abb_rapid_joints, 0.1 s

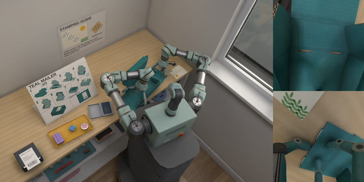R joints 100 49 -98 96 -111 105 77, 504 -274 854, -4 9 -99, -43 90 10, 40, tips 0 -28 133, 24 14 132, -24 14 132. L joints 97 8 -89 112 -125 127 122, 368 11 866, 0 22 -98, 46 87 20, 142, tips 0 109 127, 96 -55 128, -96 -55 128. Torso joints 226. Base. Camera -522 665 2360, 49 -36 -79, -46 -88 11
T_ROB_R: MoveAbsJ [100.0,49.2,-98.0,95.9,-111.3,105.1,77.3], vmax, fine, tool0;
T_ROB_R: g_MoveTo 39.9;
T_ROB_R: Set_thumb [0.0,-28.1,132.6];
T_ROB_R: Set_index [24.5,13.7,132.3];
T_ROB_R: Set_middle [-24.0,13.7,132.3];
T_ROB_L: MoveAbsJ [96.9,8.0,-88.7,111.8,-125.2,127.4,121.7], vmax, fine, tool0;
T_ROB_L: g_MoveTo 142.1;
T_ROB_L: Set_thumb [0.0,108.5,127.3];
T_ROB_L: Set_index [95.7,-55.3,128.3];
T_ROB_L: Set_middle [-95.9,-55.3,128.1];
Set_torso [225.7];
Set_base [0.0,0.0,0.0];

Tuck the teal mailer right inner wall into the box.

T_ROB_R: MoveAbsJ [99.7,48.9,-97.7,96.9,-111.4,104.8,78.8], vmax, fine, tool0;
T_ROB_R: Set_thumb [0.0,-27.7,132.1];
T_ROB_R: Set_index [24.6,13.7,132.2];
T_ROB_R: Set_middle [-24.2,13.7,132.2];
T_ROB_L: MoveAbsJ [96.9,6.2,-91.8,108.5,-123.9,129.0,119.3], vmax, fine, tool0;
T_ROB_L: Set_thumb [0.0,110.2,125.9];
T_ROB_L: Set_index [95.8,-55.4,128.2];
T_ROB_L: Set_middle [-74.9,-44.3,143.1];
Set_base [0.0,0.1,0.0];
